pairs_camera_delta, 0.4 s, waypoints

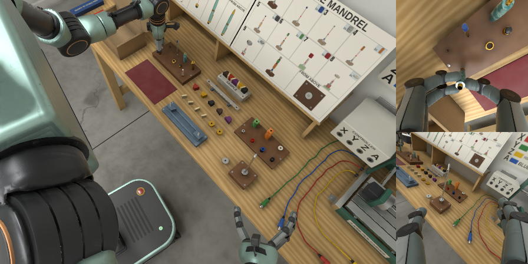R 178 223 715, 32 -61 72, 92 2 -40, 126, tips 0 -75 146, 12 74 147, -12 74 147. L -162 -361 1128, -8 36 93, 6 93 -35, 5, tips 0 12 129, 12 -10 130, -12 -10 130. Base. Camera 927, 4 -44 -90

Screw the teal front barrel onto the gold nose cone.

R: position x=+0 y=-1 z=+0 rotation rx=+0.0 ry=+0.1 rz=+0.0 | L: position x=-2 y=+1 z=+2 rotation rx=-3.3 ry=+18.6 rz=+40.8 grip=-5 thumb thumb_x=+0 thumb_y=-3 thumb_z=-2 index index_x=+0 index_y=+3 index_z=+0 middle middle_x=+0 middle_y=+2 middle_z=-1 | base forward=+0 left=+0 turn_left=+0.0
